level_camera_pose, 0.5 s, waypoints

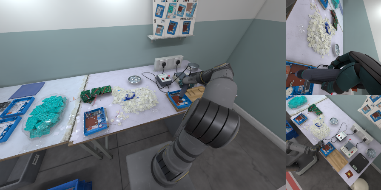R 267 390 465, 16 89 42, -92 -2 39, 31, tips 13 15 105, 21 58 106, 6 58 105. Base. Head -17 45. Camera 573, 0 71 71, 100 0 0
R567598366516589542408498539031t500500500i500500500m500500500 B500500500 E500500

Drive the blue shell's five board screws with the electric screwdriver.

R567598366517589543408499539016t501517497i498491498m500492497 B501500500
